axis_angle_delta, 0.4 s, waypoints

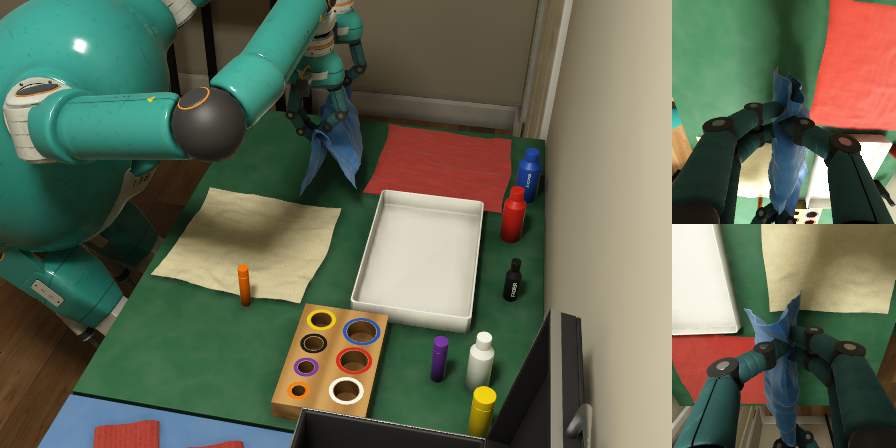R 474 -45 165, 3 -1 -100, -100 0 -3, 0, tips 0 -3 141, 12 8 144, -12 8 144. L 473 123 165, 3 0 -100, 100 0 3, 0, tips 0 4 142, 12 -9 145, -12 -8 144. Base. Camera 738 -1136 847, -17 77 -62, 98 21 0

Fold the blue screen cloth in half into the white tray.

right position: 3.3 -3.9 0.5; rotation: 0.01 -1.00 0.00 4.7; thumb: 0.0 0.4 -0.1; index: 0.0 -1.0 -0.6; middle: 0.0 -1.1 -0.6
left position: 3.2 -4.0 0.4; rotation: -0.08 -1.00 0.00 4.8; thumb: 0.0 -0.5 -0.2; index: 0.0 1.1 -0.5; middle: 0.0 1.0 -0.5
base: 0.0 0.0 0.0
